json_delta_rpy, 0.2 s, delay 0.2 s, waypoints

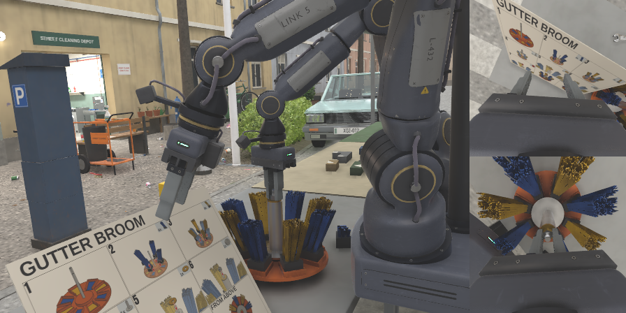R 376 49 200, 0 0 -100, 94 -33 0, 18. L 346 462 303, 37 15 -92, 37 -93 0, 66. Base. Camera -47 905 473, 52 -84 -18, -85 -52 -6

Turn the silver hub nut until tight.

{"right": {"position": {"x": 0.4, "y": -0.2, "z": 0.2}, "rotation": {"roll": -0.1, "pitch": 0.1, "yaw": -28.0}, "grip": 0.08}, "left": {"position": {"x": -0.1, "y": -0.8, "z": 0.5}}, "base": {"forward": 0.7, "left": 0.8, "turn_left": 0.0}}
